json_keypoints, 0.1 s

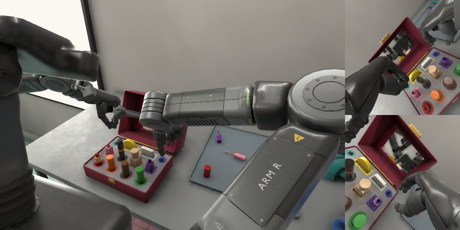R 458 -59 125, 0 -1 -100, 99 15 0, 34, tips 15 22 125, 23 71 125, 6 72 126, -10 40 64, -22 39 57. L 448 117 177, 0 0 -100, -92 40 0, 0, tips 15 -41 124, 24 -50 125, 6 -49 125, -10 -41 60, -22 -40 55. Base. Camera -7 -254 559, 80 29 -53, 34 -94 0
{"right": {"points": [457.6, -57.9, 245.2, 431.4, -62.7, 125.1, 484.9, -54.8, 125.3], "thumb": [14.8, 22.3, 124.6], "index": [23.5, 71.3, 125.2], "middle": [6.4, 71.5, 125.7], "ring": [-9.7, 40.3, 63.7], "little": [-21.8, 39.5, 57.4]}, "left": {"points": [448.4, 116.6, 296.5, 438.7, 120.6, 176.5, 457.0, 112.7, 176.5], "thumb": [15.3, -41.4, 123.7], "index": [23.8, -50.0, 125.3], "middle": [5.7, -49.4, 124.8], "ring": [-9.8, -41.0, 60.2], "little": [-21.6, -39.8, 54.6]}, "base": [0.0, 0.0, 0.000]}

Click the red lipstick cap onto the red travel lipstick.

{"right": {"points": [472.6, -105.6, 227.1, 446.6, -110.4, 107.0, 500.1, -102.5, 107.2], "thumb": [14.9, 21.9, 124.6], "index": [23.5, 71.2, 125.2], "middle": [6.3, 72.0, 125.7], "ring": [-9.7, 40.3, 65.7], "little": [-20.8, 39.5, 59.4]}, "left": {"points": [438.7, 68.1, 285.4, 429.1, 71.7, 165.4, 447.8, 63.9, 165.4], "thumb": [15.5, -44.3, 122.7], "index": [23.3, -48.3, 124.6], "middle": [6.0, -48.6, 124.5], "ring": [-9.9, -41.1, 60.2], "little": [-21.3, -39.8, 54.7]}}
